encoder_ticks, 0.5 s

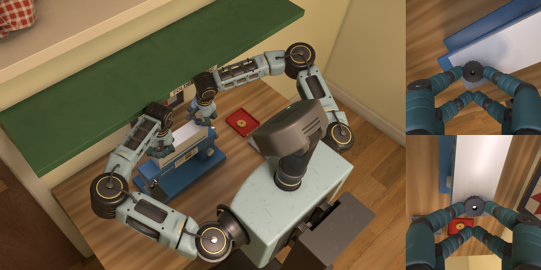R joints 108 30 -110 98 93 -78 57, 505 -108 273, 17 -8 -98, 97 17 15, 21, tips 18 -17 130, 19 21 131, -19 5 126, -19 -7 126. L joints 102 32 -102 98 -86 83 -52, 487 102 269, 8 3 -100, -46 -89 -7, 22, tips 19 18 130, 19 -20 131, -19 -7 126, -19 6 126. Torso joints 769. Base. Camera -141 444 1349, 44 -38 -81, -65 -76 0
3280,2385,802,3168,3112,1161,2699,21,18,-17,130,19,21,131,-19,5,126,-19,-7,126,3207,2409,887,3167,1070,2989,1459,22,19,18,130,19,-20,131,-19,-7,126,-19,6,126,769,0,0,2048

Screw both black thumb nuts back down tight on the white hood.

3290,2382,787,3169,3181,1179,3520,6,18,-5,126,18,-1,122,-19,0,124,-19,-1,124,3222,2402,867,3162,1017,2980,631,7,19,6,126,20,2,123,-19,-2,124,-19,1,124,770,0,0,2048
